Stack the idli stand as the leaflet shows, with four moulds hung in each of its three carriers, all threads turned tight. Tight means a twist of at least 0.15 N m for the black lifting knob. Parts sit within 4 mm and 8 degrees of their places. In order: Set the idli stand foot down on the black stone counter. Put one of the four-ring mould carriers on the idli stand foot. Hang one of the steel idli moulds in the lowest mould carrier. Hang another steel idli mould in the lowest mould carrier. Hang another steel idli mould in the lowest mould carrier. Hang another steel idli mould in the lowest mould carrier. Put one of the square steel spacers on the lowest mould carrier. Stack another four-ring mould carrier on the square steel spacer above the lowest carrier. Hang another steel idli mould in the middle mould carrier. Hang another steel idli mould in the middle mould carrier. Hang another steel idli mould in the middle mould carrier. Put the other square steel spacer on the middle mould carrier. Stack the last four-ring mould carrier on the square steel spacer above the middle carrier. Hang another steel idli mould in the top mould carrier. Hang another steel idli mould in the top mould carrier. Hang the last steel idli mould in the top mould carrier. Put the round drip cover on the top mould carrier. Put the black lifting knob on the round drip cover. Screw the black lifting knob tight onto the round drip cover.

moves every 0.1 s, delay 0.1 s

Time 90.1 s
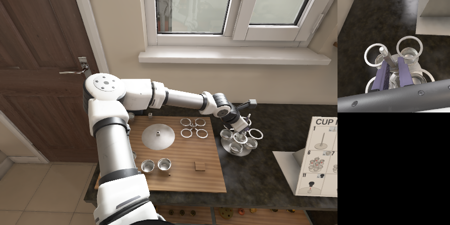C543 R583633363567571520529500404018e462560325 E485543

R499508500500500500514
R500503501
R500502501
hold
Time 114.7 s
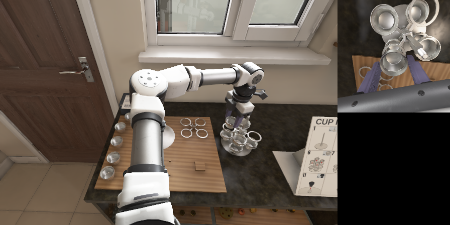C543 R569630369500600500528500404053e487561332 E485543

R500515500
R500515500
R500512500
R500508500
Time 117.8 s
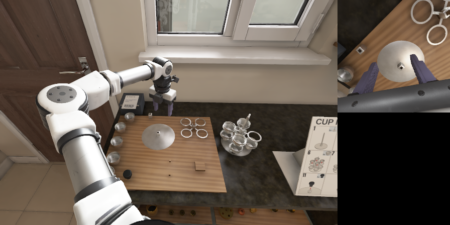C543 R491633389500600500588500453065e442560314 E485543

R443502514500484500500
R444501514500484500500
R445501514500484500500
R449505513501485501500
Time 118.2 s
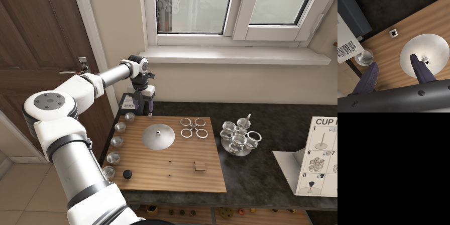C543 R468633395501600499597499475065e437563311 E485543

R457509511501487501500
R473512506500492501500
R488513503500497500500
R498509501
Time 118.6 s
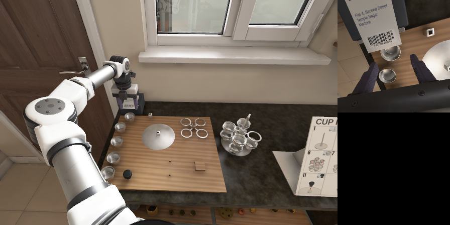C543 R451636399500600500600500493065e436566311 E485543

hold
hold
hold
R499506500
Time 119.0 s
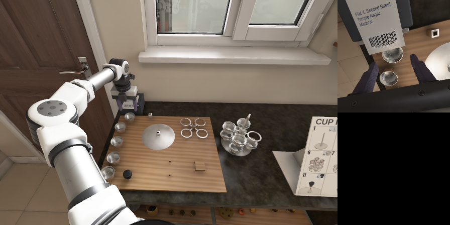C543 R450639399500600500600500493065e436568311 E485543

R498513500
R498520500
R499523500
R500522501
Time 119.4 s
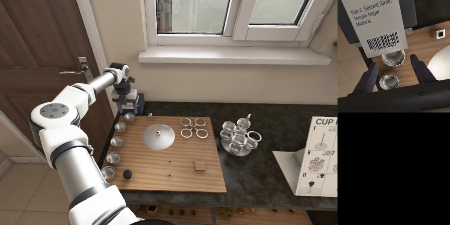C543 R449645399500600500600500493065e436570311 E485543

R500518500
R500512500
R500506500500499500480
R500503500
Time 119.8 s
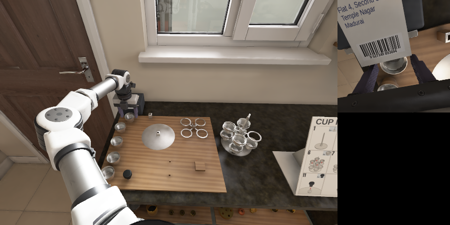C543 R449651399500600500600500493065e436574312 E485543

R500502500
hold
hold
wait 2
R502497495500500500490
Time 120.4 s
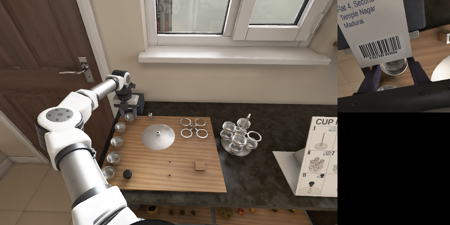C543 R449652399500600500600500494052e436574312 E485543

R506493489500501500500
R514487482500502500500
R524483477500504500500
R537484476500507500500
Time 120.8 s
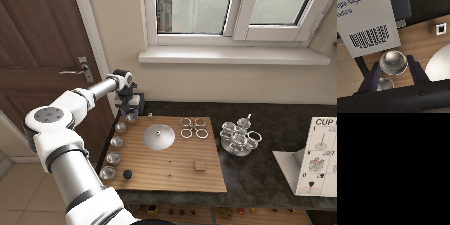C543 R453648394500600500600500492052e433571309 E485543

R548487477500511500500
R554489478499513500500
R556489479499513500500
R556489479499513500500
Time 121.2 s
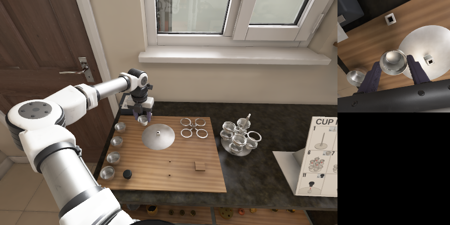C543 R472643385499600500597501477052e432564306 E485543

R556488478500513500500
R556488478500513499500
R556489478500513499500
R556489479499513500500
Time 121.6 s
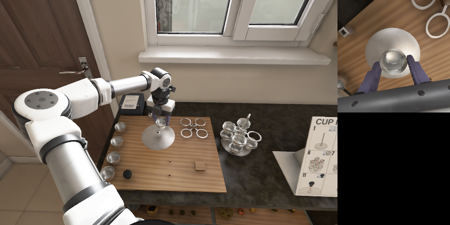C543 R495638376500600500592500460052e436560309 E485543

R556489479499513500500
R555489479500513500500
R555489478500513500500
R556489478500513500500
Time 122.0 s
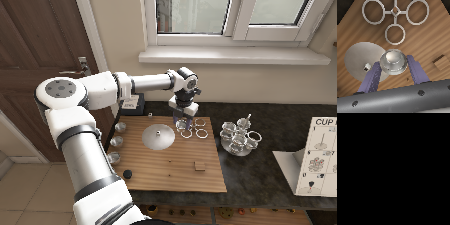C543 R518633367499600500583501444052e445557315 E485543

R556488478499513499500
R556488478500513499500
R555488479500513500500
R555489479500513500500
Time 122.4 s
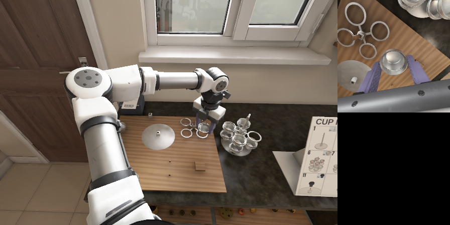C543 R540629358500600500571500429052e457554322 E485543

R556489479500513500500
R556489478500513500500
R555488479500513500500
R553489483500513499500
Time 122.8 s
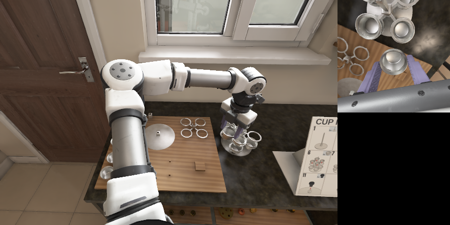C543 R563624349499600500556501417052e474553328 E485543

R551490490500513499500
R547493501500513500500
R542495511500513500500
R533502519500511499500
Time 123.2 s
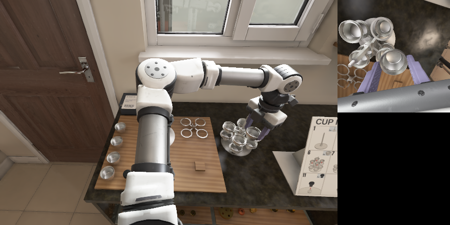C543 R583620347499600500540500408052e493554330 E485543

R524509523500509499500
R515517521501506500500
R508520516501504500500
R503518508
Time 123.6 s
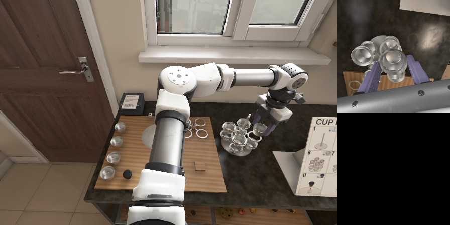C543 R592625355499600500529500404052e505559331 E485543

R501513503
R500506501
R500502500
hold
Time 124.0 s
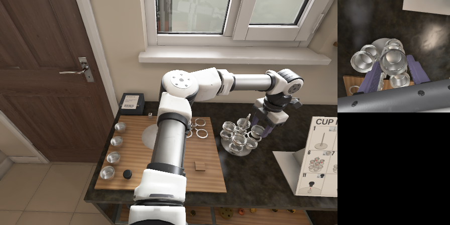C543 R593629356500600500528500404052e506562332 E485543

hold
R499503500
R498506500
R497512500
R498515500
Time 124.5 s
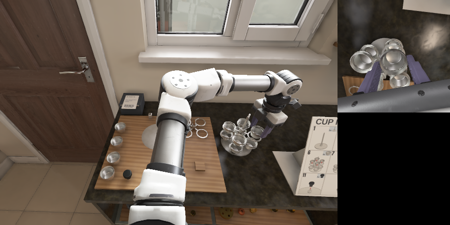C543 R592631356500600500528500404052e506563332 E485543

R499515499
R500512500
R500508500
R500504500500500500512
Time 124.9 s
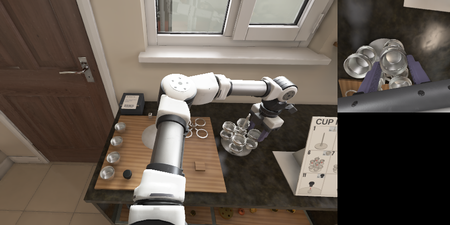C543 R592636356500600500528500404052e506565333 E485543

R500502500
R500502500
hold
hold
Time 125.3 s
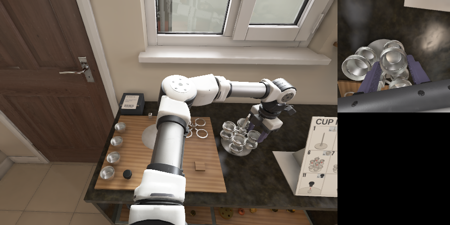C543 R592638356500600500528500404052e506566333 E485543

hold
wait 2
R500494500
R500487501
R500479506500499499500
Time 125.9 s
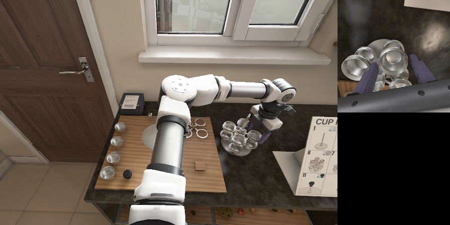C543 R592637356500600500528500404064e506566333 E485543

R499475513501497498500
R498478524501494496500
R497483534502492495500
R492492541503489493500
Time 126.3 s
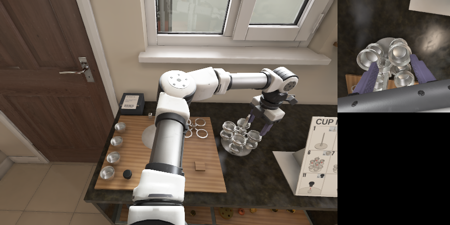C543 R592628361503600501532500405064e505562332 E485543

R486498544504487492500
R477502542504486492500
R471503537505486492468
R463504530505485492500
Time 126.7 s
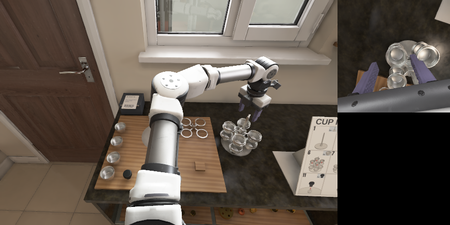C543 R586626378512599507548500412064e499563333 E485543

R455505523506485492500
R448506517506486492500
R444506513507486493500
R442507511507486493500
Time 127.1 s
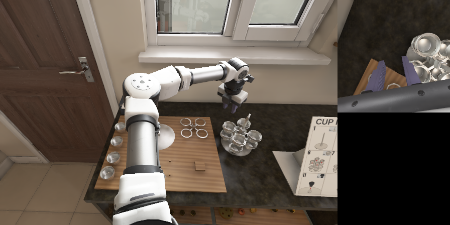C543 R569628388520596518565500424032e480564331 E485543

R442507511507486494500
R441507511507486494500
R442506511507486494500
R441506511507486495500
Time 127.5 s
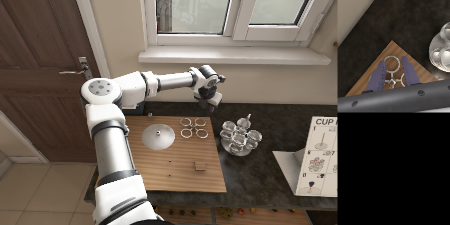C543 R545631393524592532579501439032e457563324 E485543

R441507511508486495500
R440507512508486496500
R440506512508486496500
R440506511509486496500
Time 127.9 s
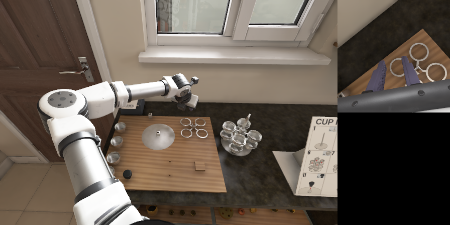C543 R521634398523585547590500456032e440564314 E485543

R439507510509485497500
R439506511509485498500
R441506511509486498500
R445509510508487498500
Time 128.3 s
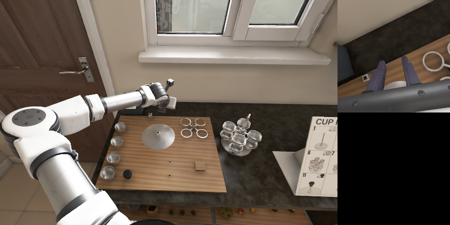C543 R497636402515578561597500476032e428568303 E485543

R453512508507489499500
R470515505505493500500
R486514503
R496509501501499500500
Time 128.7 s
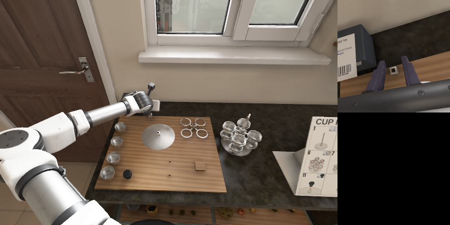C543 R478641406507571570600500490032e421576295 E485543

hold
hold
hold
R500504500
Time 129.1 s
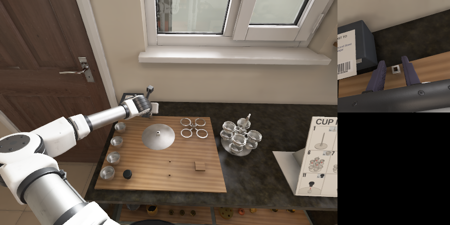C543 R477643406506571570600500491032e421578295 E485543

R500509500500499500500
R499514501
R499517501500499500500
R499517500e501509501
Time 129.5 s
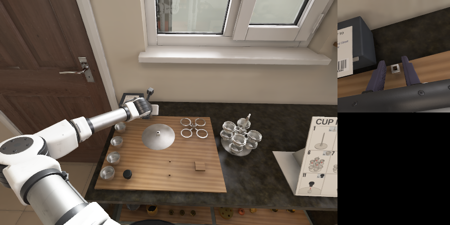C543 R476647406506571571600500492032e421580295 E485543

R500515499
R500509500
R500506500500500500468
R500502500
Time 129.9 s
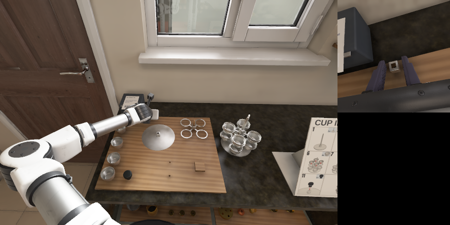C543 R476653406505571571600500492032e421585295 E485543

R500502500
hold
R500501500
hold
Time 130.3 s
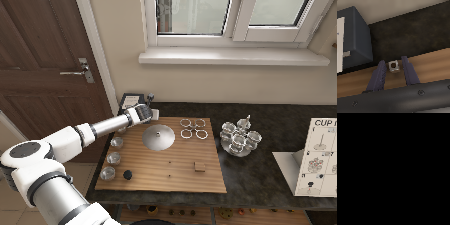C543 R476654406505571571600500492032e421586295 E485543

hold
hold
hold
hold
R500494500
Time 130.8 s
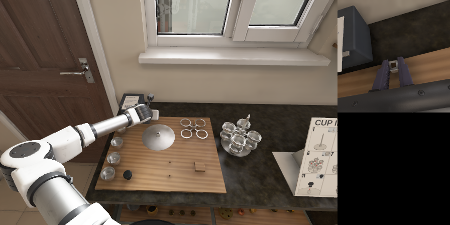C543 R476654406505571571600500492017e421586295 E485543

R501487500
R505476498500501500500
R512470495500504500500
R526470489500509500500
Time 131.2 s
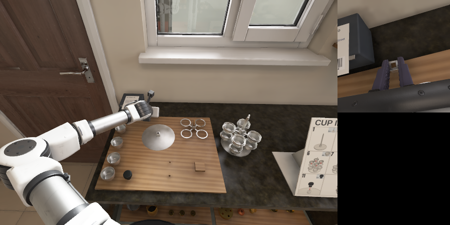C543 R478647406506571571600500491017e421583295 E485543

R539474482500514500500e501474500
R549477478500518500500e503475502
R553477476499519500500
R554478476499519500500
